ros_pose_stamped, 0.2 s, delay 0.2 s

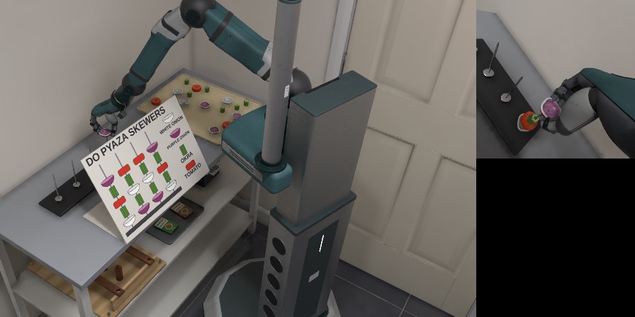R 540 366 148, 0 0 -100, 81 58 0, 31, tips 15 23 125, 21 70 125, 4 68 125. Base. Camera -851 987 1345, 56 -50 -66, -63 -78 5
pose: {position: {x: 0.5399, y: 0.3664, z: 0.1480}, orientation: {x: -0.456, y: -0.890, z: 0.002, w: 0.002}}
gripper: {position: 0.0308}
thumb: {thumb_x: 0.0153, thumb_y: 0.0232, thumb_z: 0.1245}
index: {index_x: 0.0208, index_y: 0.0699, index_z: 0.1250}
middle: {middle_x: 0.0038, middle_y: 0.0681, middle_z: 0.1250}
base: {forward: 0.0000, left: 0.0000, turn_left: 0.000}

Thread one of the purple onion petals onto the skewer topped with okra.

pose: {position: {x: 0.5412, y: 0.3666, z: 0.1218}, orientation: {x: -0.455, y: -0.888, z: 0.053, w: 0.028}}
gripper: {position: 0.0160}
thumb: {thumb_x: 0.0153, thumb_y: 0.0312, thumb_z: 0.1225}
index: {index_x: 0.0208, index_y: 0.0637, index_z: 0.1239}
middle: {middle_x: 0.0048, middle_y: 0.0661, middle_z: 0.1240}
base: {forward: 0.0001, left: 0.0000, turn_left: 0.000}
